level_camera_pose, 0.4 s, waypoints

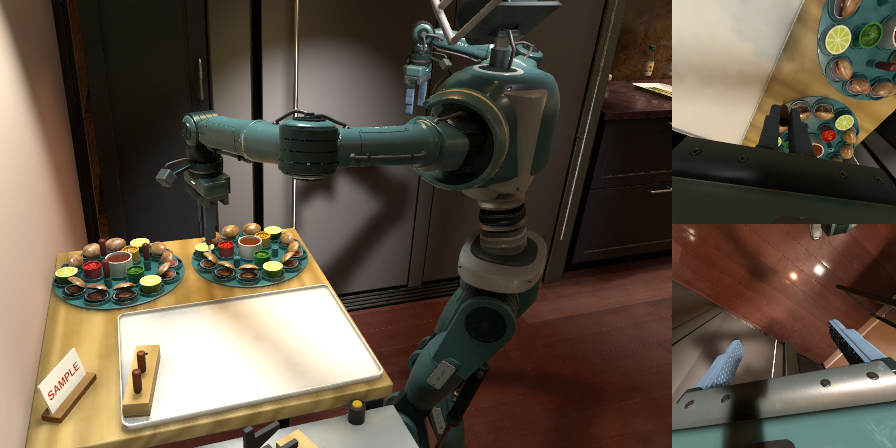R 255 413 1741, 0 100 0, -41 0 -91, 110. L -231 518 1049, 0 100 -1, -55 1 84, 12. Base. Camera 671, 2 42 91, 100 -4 0
R564603685500600500459500409110 L442629512500600499445501584012 B500500500

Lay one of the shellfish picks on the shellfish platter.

L449634536500600499443501582009
